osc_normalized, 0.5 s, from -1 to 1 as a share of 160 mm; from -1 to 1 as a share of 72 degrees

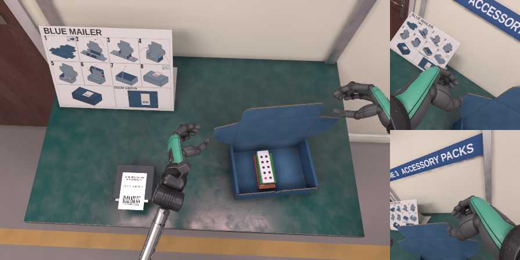R 679 -121 1106, 28 77 -57, 96 -22 18, 30, tips 15 24 125, 21 69 126, 4 70 125, -13 70 121, -27 73 110. L 659 233 991, 51 -75 -42, -83 -56 -1, 31, tips 15 -23 124, 21 -70 125, 4 -69 125, -12 -70 122, -27 -74 110. Base. Camera 297 270 1848, 40 -2 -91, -6 -100 0

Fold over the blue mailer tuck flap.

[0.007, 0.247, -0.181, -0.001, 0.008, -0.006, 0.93, 0.010, 0.104, -0.044, 0.000, -0.052, -0.024, 0.000, -0.015, -0.015, 0.000, -0.007, 0.000, -0.001, -0.011, 0.000, 0.055, -0.280, -0.030, -0.001, 0.001, -0.007, 0.78, 0.007, -0.067, -0.018, 0.000, 0.032, -0.009, 0.000, 0.019, -0.009, 0.000, 0.002, 0.001, -0.001, 0.022, -0.006, 0.000, 0.000, 0.000]
